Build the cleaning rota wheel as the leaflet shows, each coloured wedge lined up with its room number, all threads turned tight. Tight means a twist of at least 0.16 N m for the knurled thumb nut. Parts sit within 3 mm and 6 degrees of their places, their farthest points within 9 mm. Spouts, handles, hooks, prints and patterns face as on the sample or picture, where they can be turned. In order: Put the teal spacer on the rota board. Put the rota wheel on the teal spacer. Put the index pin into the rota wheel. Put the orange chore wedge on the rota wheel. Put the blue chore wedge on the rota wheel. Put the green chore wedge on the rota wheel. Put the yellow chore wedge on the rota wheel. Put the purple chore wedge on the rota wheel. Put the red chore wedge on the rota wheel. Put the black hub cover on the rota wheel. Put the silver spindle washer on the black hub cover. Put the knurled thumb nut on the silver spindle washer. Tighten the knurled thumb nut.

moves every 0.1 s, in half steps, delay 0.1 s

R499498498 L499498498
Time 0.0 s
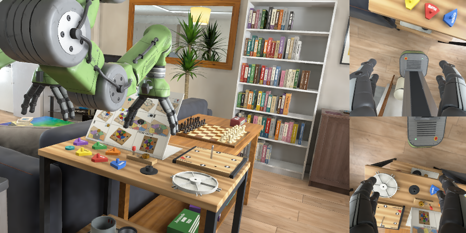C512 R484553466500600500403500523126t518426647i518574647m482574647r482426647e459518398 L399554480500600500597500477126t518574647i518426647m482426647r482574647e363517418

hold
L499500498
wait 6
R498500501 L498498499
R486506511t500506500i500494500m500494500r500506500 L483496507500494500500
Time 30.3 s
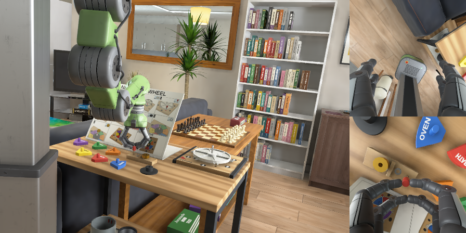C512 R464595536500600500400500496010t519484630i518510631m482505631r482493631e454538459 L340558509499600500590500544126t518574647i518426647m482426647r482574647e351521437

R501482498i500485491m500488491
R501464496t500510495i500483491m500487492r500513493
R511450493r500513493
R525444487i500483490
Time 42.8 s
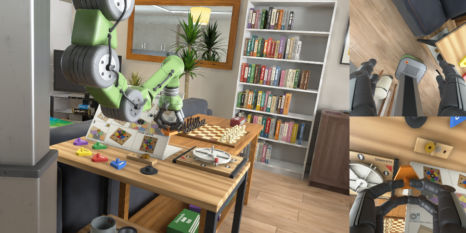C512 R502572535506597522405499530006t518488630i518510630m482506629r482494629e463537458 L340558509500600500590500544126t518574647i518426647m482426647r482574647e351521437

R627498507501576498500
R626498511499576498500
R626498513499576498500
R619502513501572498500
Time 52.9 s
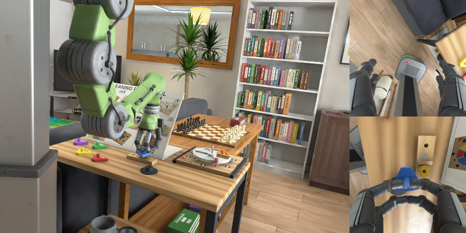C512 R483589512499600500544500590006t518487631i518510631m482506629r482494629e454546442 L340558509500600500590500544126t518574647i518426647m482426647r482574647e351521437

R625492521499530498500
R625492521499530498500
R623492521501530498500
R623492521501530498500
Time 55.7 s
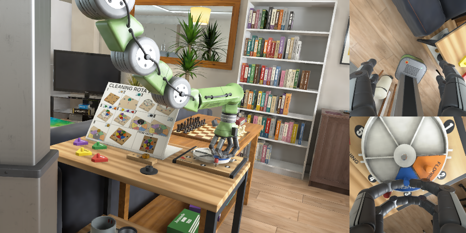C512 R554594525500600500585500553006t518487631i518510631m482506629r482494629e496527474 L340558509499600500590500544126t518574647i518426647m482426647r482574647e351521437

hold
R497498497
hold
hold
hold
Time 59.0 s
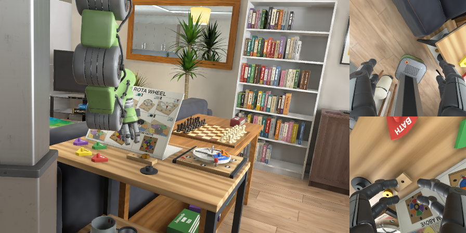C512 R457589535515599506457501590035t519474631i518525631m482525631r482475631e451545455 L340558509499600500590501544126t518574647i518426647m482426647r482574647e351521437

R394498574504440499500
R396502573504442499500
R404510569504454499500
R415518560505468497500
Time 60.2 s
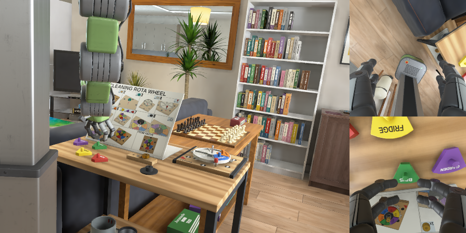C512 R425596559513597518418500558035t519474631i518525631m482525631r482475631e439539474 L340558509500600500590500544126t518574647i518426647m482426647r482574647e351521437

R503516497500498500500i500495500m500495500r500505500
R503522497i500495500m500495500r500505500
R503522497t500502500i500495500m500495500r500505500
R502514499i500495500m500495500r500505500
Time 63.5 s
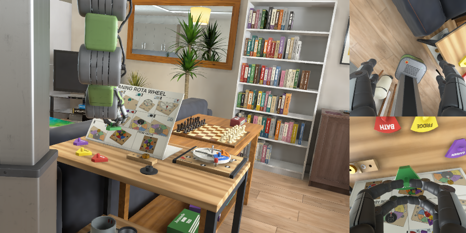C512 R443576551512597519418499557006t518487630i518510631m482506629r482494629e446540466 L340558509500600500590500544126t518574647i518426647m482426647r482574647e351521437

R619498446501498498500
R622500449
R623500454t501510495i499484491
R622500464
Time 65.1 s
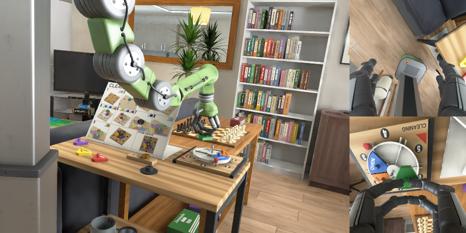C512 R540577547512598518417500555006t519487631i518510631m482506629r482494629e484529476 L340558509500600500590500544126t518574647i518426647m482426647r482574647e351521437

R553540524503498497500i499484490
R529544515i499484490
R512540508i499484490
R501526502i499484490
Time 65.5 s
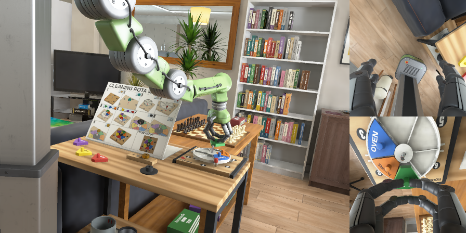C512 R553585553512598519416500555006t519487631i518510631m482506629r482494629e494521483 L340558509499600500590500544126t518574647i518426647m482426647r482574647e351521437

Ri499484490
Ri499484490
R496498499i499484490
hold
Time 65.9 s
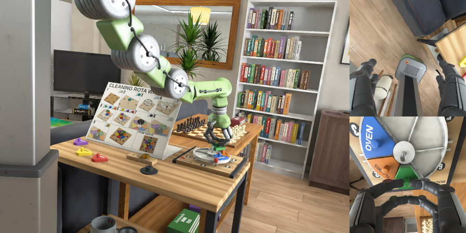C512 R553589553512597519416500555006t519487631i518510631m482506629r482494629e494521483 L340558509499600500590500544126t518574647i518426647m482426647r482574647e351521437

hold
R496498499
hold
hold
R497496497
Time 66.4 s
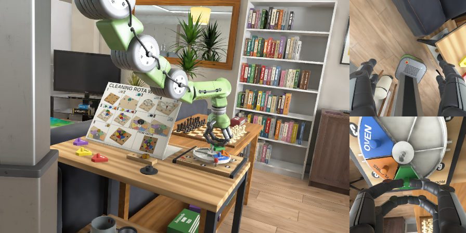C512 R553589553513597519416500555006t519487631i518510631m482506629r482494629e494521483 L340558509499600500590501544126t518574647i518426647m482426647r482574647e351521437

hold
hold
R498498499500494500500
R496500501500488500500
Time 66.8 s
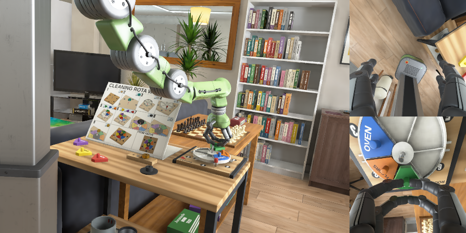C512 R552589553512597519416500554006t519487631i518510631m482506629r482494629e494521483 L340558509499600500590501544126t518574647i518426647m482426647r482574647e351521437

R496502501500488500500
R496502499500492500500
R497502497
R497504497
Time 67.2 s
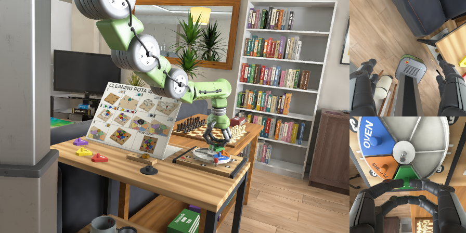C512 R552590554511597520412500548006t519487631i518510631m482506629r482494629e494521484 L340558509499600500590501544126t518574647i518426647m482426647r482574647e351521437

R497506497
R497506497
R497508497
R497510495
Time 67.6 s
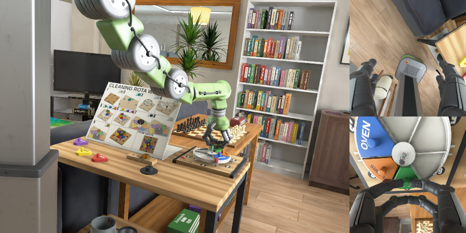C512 R552591554511597520412500548006t519487631i518510631m482506629r482494629e494521483 L340558509499600500590500544126t518574647i518426647m482426647r482574647e351521437

hold
R497506495
hold
hold
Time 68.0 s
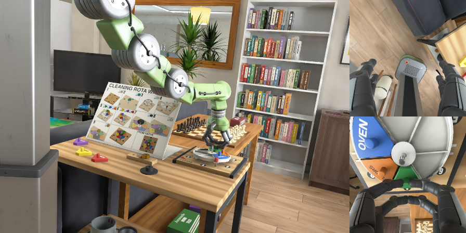C512 R552592554511597520412500548006t519487631i518510631m482506629r482494629e494521484 L340558509499600500590500544126t518574647i518426647m482426647r482574647e351521437

hold
R495496494
R495488494
R497482495
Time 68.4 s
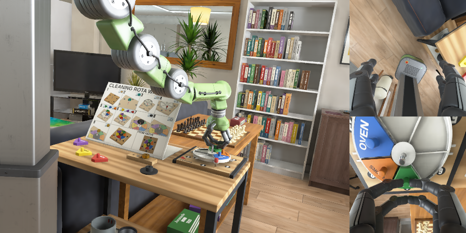C512 R552591554511597520412500548006t519487631i518509631m482506629r482494629e494521484 L340558509499600500590501544126t518574647i518426647m482426647r482574647e351521437

R499480498
R499486498
R499490498
hold
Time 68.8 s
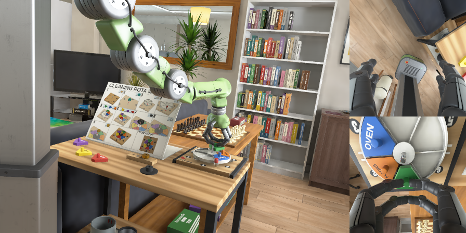C512 R552589553511597520412500548006t519487631i518510631m482506629r482494629e494521483 L340558509499600500590501544126t518574647i518426647m482426647r482574647e351521437

hold
hold
R500502500502500499500
R499506502
R498510499502498499500
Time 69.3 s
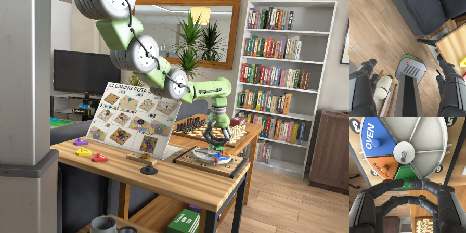C512 R552589554511597520412500548006t519487631i518510631m482506629r482494629e494521483 L340558509499600500590501544126t518574647i518426647m482426647r482574647e351521437

R498508499502498499500
R497508495
R499506496
R497508495
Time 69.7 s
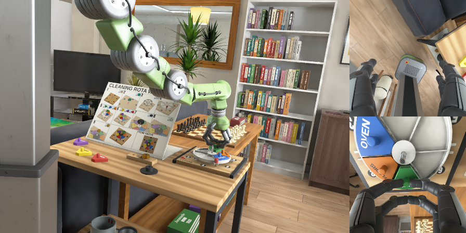C512 R552591554512597522412500548006t519487631i518510631m482506629r482494629e493522483 L340558509499600500590501544126t518574647i518426647m482426647r482574647e351521437

R499508498
hold
hold
hold
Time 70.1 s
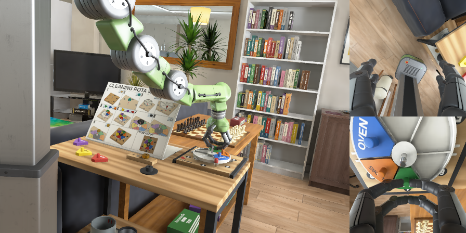C512 R552593554512597522412500548006t519487631i518510631m482506629r482494629e494522483 L340558509499600500590500544126t518574647i518426647m482426647r482574647e351521437

Rt500507496i499487492m500491494r500509494
R497496497t500503499i500495498m500497498r500503498
Rt500499500i500501500m500501500r500499500
Rt500499500
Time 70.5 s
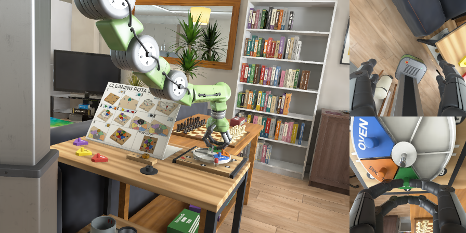C512 R552593553512597522412500548007t519487631i518510631m482506629r482494629e493522483 L340558509499600500590501544126t518574647i518426647m482426647r482574647e351521437

R498494499t500498500i500502500m500502500r500498500
Rt500498500i500502500m500502500r500498500
R499492498t500495499i500506499m500507500r500493500
R499488498t500490501i500511499m500514501r500486501
R495474494498500501500t500489501i500513500m500516501r500484501
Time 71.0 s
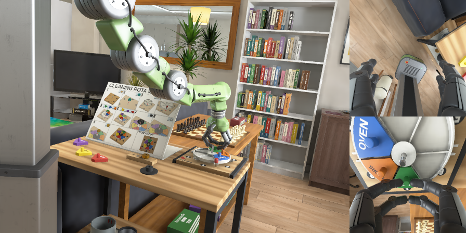C512 R552592554512597522412500548014t519483631i518513631m482509630r482491630e493522482 L340558509499600500590501544126t518574647i518426647m482426647r482574647e351521437

R488460490t499494501i500509500
R468456474496500501500i500505500
R445464454495502503500t500500499
R424474435495502503500t500501499
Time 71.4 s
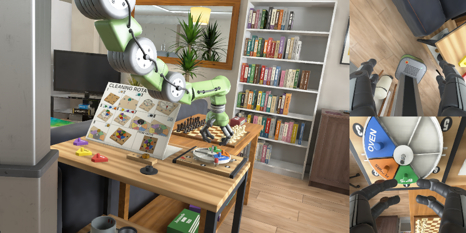C512 R549586551511597520412500548035t518474632i518525631m482524631r482476631e491524480 L340558509499600500590501544126t518574647i518426647m482426647r482574647e351521437

R411486427495502503500
R406496432494500505500
R405498442494500505500
R397502454494502505500
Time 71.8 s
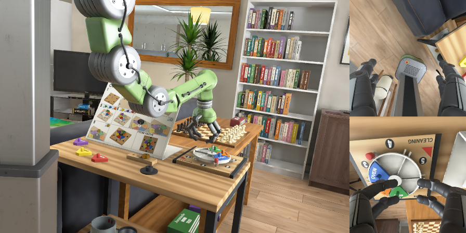C512 R532582538510598517413500549035t518475631i518525631m482525631r482475631e478535468 L340558509499600500590501544126t518574647i518426647m482426647r482574647e351521437

R388502464494502505500
R377502473494502505500
R370502481493502502500
R367502491493502502500
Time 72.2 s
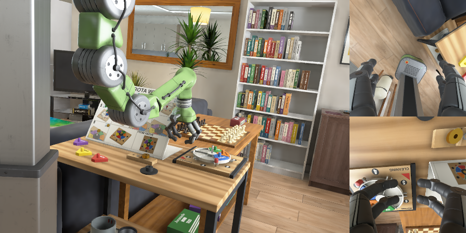C512 R510582531508599514413500550035t518475631i518525631m482525631r482475631e465541458 L340558509499600500590501544126t518574647i518426647m482426647r482574647e351521437

R366502499494500505500
R367502504496500505500
R366502508494502505500
R365502509494502505500
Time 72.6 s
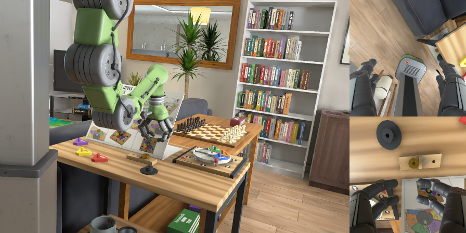C512 R483583530507599511414500551035t518475631i518525631m482525631r482475631e457543453 L340558509499600500590501544126t518574647i518426647m482426647r482574647e351521437

R367502510494502505500
R367500510
R365500509496502505500
R365502509496502505500
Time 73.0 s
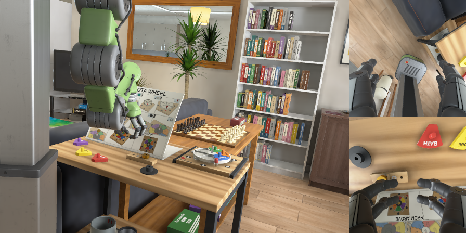C512 R455583532505600507415501552035t518475631i518525631m482525631r482475631e451543454 L340558509499600500590501544126t518574647i518426647m482426647r482574647e351521437

R370506509496502505500
R380512510496500505500
R393522507494500505500
R415536506
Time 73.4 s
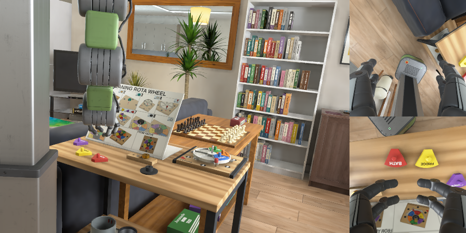C512 R429584535503600504415500553035t518475631i518525631m482525631r482475631e445543460 L340558509499600500590500544126t518574647i518426647m482426647r482574647e351521437

R436546504497500503500
R462550501496500505500
R481544501496500505500
R494528498
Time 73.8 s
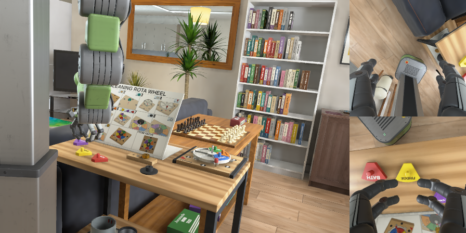C512 R415593536502600501415501553035t518475631i518525631m482525631r482475631e440543464 L340558509500600500590500544126t518574647i518426647m482426647r482574647e351521437

hold
hold
hold
hold
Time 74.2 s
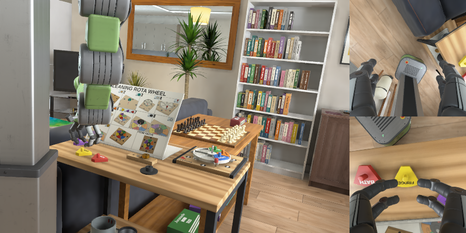C512 R414597536500600500415500553035t518475631i518525631m482525631r482475631e440544464 L340558509500600500590500544126t518574647i518426647m482426647r482574647e351521437

hold
R504500499
hold
hold
hold
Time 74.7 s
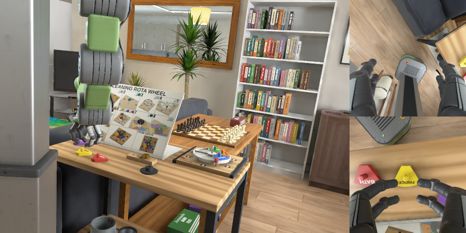C512 R415597536500600500415500553035t518475631i518525631m482525631r482475631e441544464 L340558509500600500590500544126t518574647i518426647m482426647r482574647e351521437

R503508497t500505500i500495500m500495500r500505500
R503516497
R503522497500498500500i500495500m500495500r500505500
R501522498t500503500i500495500m500495500r500505500
R501514498i500495500m500495500r500505500
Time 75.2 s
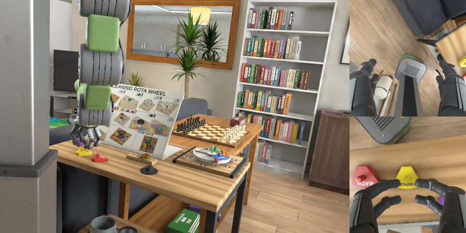C512 R415600536500600500415500553026t518479631i518521631m482521631r482479631e441544463 L340558509500600500590500544126t518574647i518426647m482426647r482574647e351521437

Rt500502500i500495500m500495500r500505500
Rt500503500i500495500m500495500r500505500
Rt500504500i500495500m500495500r500505500
Rt500504500i500495500m500495500r500505500
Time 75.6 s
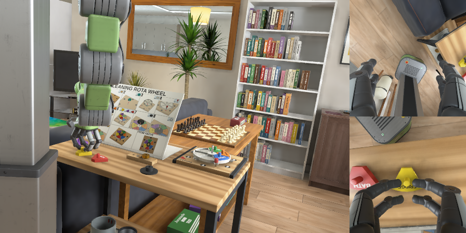C512 R415602536500600500415500552018t518482631i518516631m482515631r482485631e441544463 L340558509500600500590500544126t518574647i518426647m482426647r482574647e351521437

Rt500504500i500495500m500495500r500505500
Rt500504500i500495500m500495500r500505500
Rt500500499i500499500m500495500r500505500
Ri500500499m500495500r500505500
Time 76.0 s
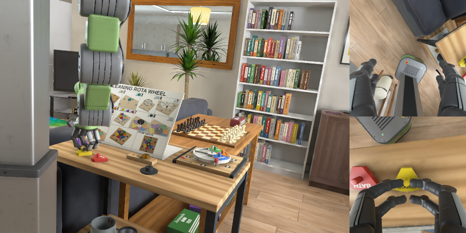C512 R415602536500600500415500552009t518486632i518511631m482510631r482490631e441544463 L340558509500600500590500544126t518574647i518426647m482426647r482574647e351521437

Rt500502498i500496497m500498498r500502498
Rt500507497i500490495m500494495r500506495
Rt500510495i500486492m500489492r500511492
R501496498t500510494i500485491m500488492r500512492
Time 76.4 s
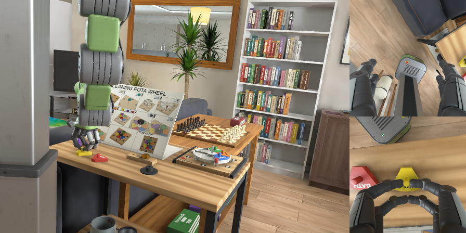C512 R415602536500600500415500552008t518486631i518510630m482507630r482494630e441544463 L340558509500600500590500544126t518574647i518426647m482426647r482574647e351521437

R504480499t500510494i500485491m500488493r500512493
R509462497
R525452493500494500500t500510495
R543454488500486500500
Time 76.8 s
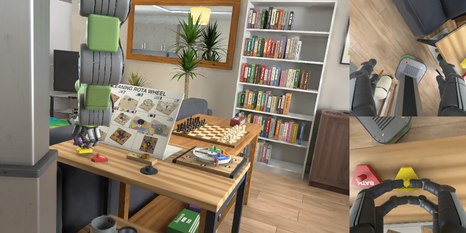C512 R416598536500600500415500552006t518487630i518510630m482506629r482494629e441544463 L340558509500600500590500544126t518574647i518426647m482426647r482574647e351521437

R565460486500470500500
R585472482498456499500
R603484477498440499500
R616492475500430500500
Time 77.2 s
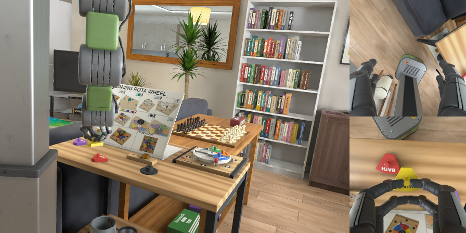C512 R428590533500600500406500535006t518488631i518510631m482506629r482494629e445544459 L340558509500600500590500544126t518574647i518426647m482426647r482574647e351521437

R623498474500426500500
R623500474499424498500
R623500474499424498500
R624500477501424498500
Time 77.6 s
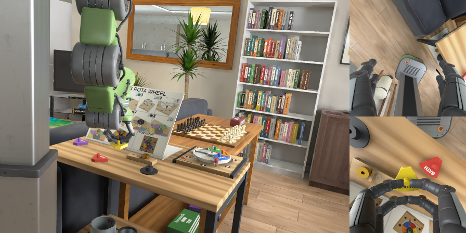C512 R452589528499600500401499484006t518488631i518510631m482506629r482494629e451543452 L340558509500600500590500544126t518574647i518426647m482426647r482574647e351521437

R625500479501424498500
R624502483501424498500
R624502490501424498500
R626500498501424498500
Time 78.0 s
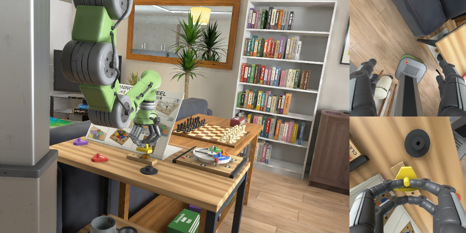C512 R478589524499600500424499435006t518488631i518510631m482506629r482494629e456541451 L340558509500600500590500544126t518574647i518426647m482426647r482574647e351521437

R620498509501426498500
R614498518501430498500e548468548 Le500502500
R606498530501434498500
R601498539501438496500
